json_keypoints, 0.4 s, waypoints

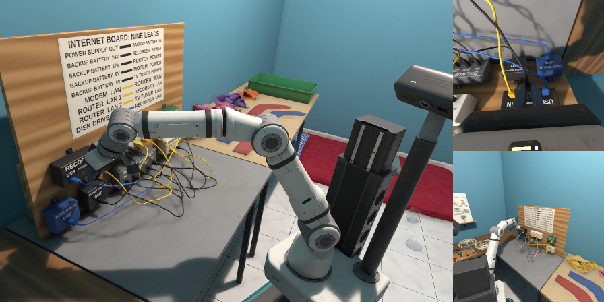R 610 -444 946, 24 -48 -84, 90 44 0, 11. Base. Camera 833 341 1457, -61 -64 -47, -76 64 10
{"arm": {"points": [581.3, -385.9, 1047.3, 595.7, -450.6, 946.1, 623.4, -437.0, 946.1]}, "base": [0.0, 0.0, 0.000]}

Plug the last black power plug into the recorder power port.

{"arm": {"points": [584.4, -393.6, 1048.4, 603.9, -457.2, 947.9, 621.9, -448.5, 947.9]}}
